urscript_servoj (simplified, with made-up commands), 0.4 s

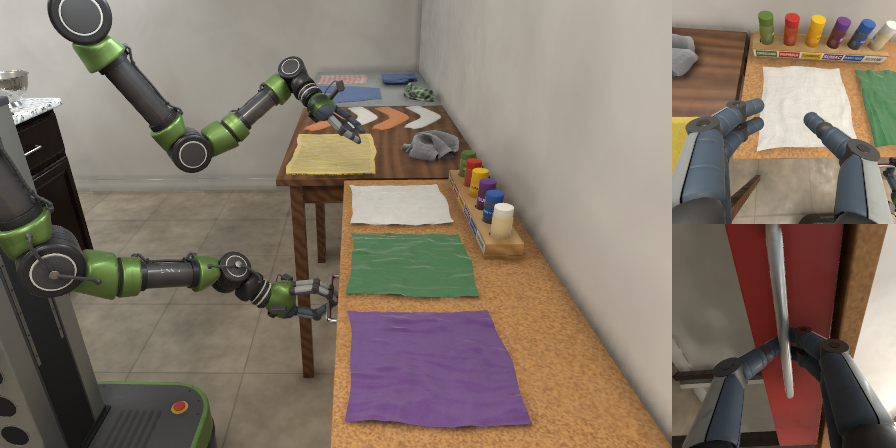R joints -36 6 67 -48 -38 66, 620 9 731, 100 0 0, 0 0 100, 0, tips 0 -4 143, 12 2 145, -12 3 144. L joints 31 23 100 61 -99 61, 669 391 990, 77 -5 -64, -6 -100 0, 44, tips 0 31 146, 12 -30 147, -12 -30 147. Torso joints 570. Base. Camera 678 -885 1369, -5 89 -45, 100 4 -2
right: servoj([-0.6324, 0.0963, 1.1642, -0.8321, -0.6684, 1.1463])
right: rq_move(255)
right: set_thumb([0.000, -0.004, 0.143])
right: set_index([0.012, 0.002, 0.145])
right: set_middle([-0.012, 0.003, 0.144])
left: servoj([0.5394, 0.3963, 1.7517, 1.0659, -1.7356, 1.0607])
left: rq_move(167)
left: set_thumb([0.000, 0.031, 0.146])
left: set_index([0.012, -0.030, 0.147])
left: set_middle([-0.012, -0.030, 0.147])
set_torso([0.570])
set_base([0.000, 0.000, 0.0000])

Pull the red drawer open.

right: servoj([-0.7087, -0.0065, 1.2839, -0.8525, -0.7333, 1.2003])
right: set_thumb([0.000, 0.018, 0.129])
right: set_index([0.012, -0.015, 0.135])
right: set_middle([-0.012, -0.012, 0.136])
left: servoj([0.5403, 0.3950, 1.7546, 1.0668, -1.7364, 1.0612])
